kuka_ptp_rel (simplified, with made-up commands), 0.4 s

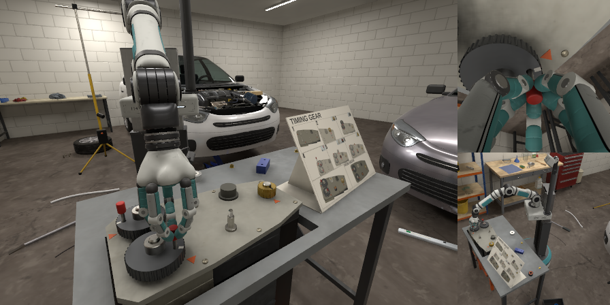R joints -11 60 63 -1 43 1, 792 144 122, 23 3 -97, 95 19 23, 14, tips 0 -15 147, 14 -4 147, 9 12 147, -9 12 148, -14 -4 147. Torso joints 745. Base. Camera 1139 197 385, -93 14 -33, 16 99 -2

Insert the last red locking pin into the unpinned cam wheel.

PTP_REL {A1 0.00, A2 -0.08, A3 0.05, A4 0.00, A5 0.02, A6 0.00}
GRIP(26.9)
SET_thumb({thumb_x 0.0, thumb_y -10.6, thumb_z 0.4})
SET_index({index_x 12.0, index_y -3.4, index_z 1.9})
SET_middle({middle_x 6.6, middle_y 8.8, middle_z 1.7})
SET_ring({ring_x -7.2, ring_y 10.0, ring_z 0.8})
SET_little({little_x -11.5, little_y -3.4, little_z 1.9})
